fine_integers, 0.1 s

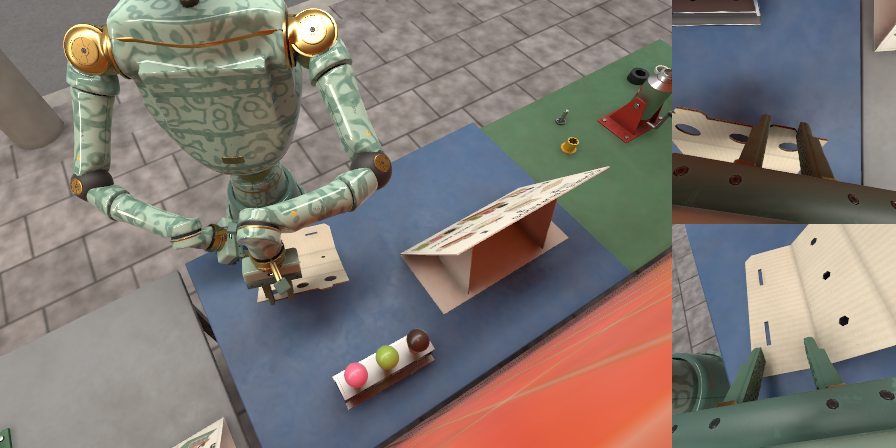R 355 65 26, -15 70 -70, 98 21 0, 46. L 544 147 152, 27 5 -96, 19 -98 0, 31. Base. Camera 858 286 980, -51 -2 -86, 3 100 -3
35509,6487,2637,-15428,-19005,-6414,4595,54433,14667,15228,-30709,-2921,-4325,3094,0,0,0

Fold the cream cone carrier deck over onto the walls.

37332,3375,4295,-15466,-19039,-6383,4595,56252,15060,13046,-30897,-2956,-3431,89,-1,7,3
